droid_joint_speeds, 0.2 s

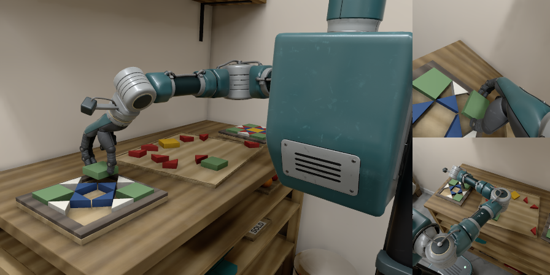R joints 85 12 -91 98 46 -83 81, 547 129 60, 3 -2 -100, 99 13 3, 56, tips 15 11 124, 24 82 125, 7 82 125, -10 41 61, -22 40 55. Torso joints 633. Base. Camera -108 495 330, 64 -73 -26, -74 -67 5

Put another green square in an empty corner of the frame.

[-0.05, 0.00, -0.03, -0.02, -0.06, 0.03, 0.01, 0.57, 0.000, 0.000, 0.000, 0.000, 0.000, 0.000, 0.000, 0.000, 0.000, 0.000, 0.000, 0.000, 0.000, 0.000, 0.000, 0.000, 0.000, 0.000, 0.00]
